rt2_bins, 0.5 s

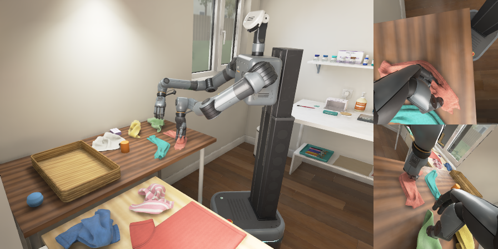R 584 -282 841, 0 1 -100, 22 98 1, 40, tips 17 18 124, 26 76 124, 6 75 125, -15 75 121. L 457 -43 779, 18 78 -60, 12 59 80, 22, tips 17 -28 124, 25 -66 125, 6 -67 124, -14 -66 121. Base. Camera 510 1284 1378, -6 -93 -36, -100 6 2

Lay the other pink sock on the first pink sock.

0 128 128 128 128 128 128 148 128 128 128 128 128 128 128 128 128 128 128 128 126 120 138 94 137 127 178 128 131 128 128 125 128 128 127 128 128 125 128 128 128 128
